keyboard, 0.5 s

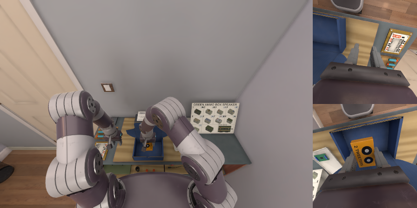R -51 712 328, 2 100 2, -100 2 0, 51. L -265 684 321, 0 100 -2, -100 0 1, 36. Base. Camera 856, 0 70 72, 100 0 0

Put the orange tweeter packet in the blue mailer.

R> a31 f84 w8 i3 e1 x2
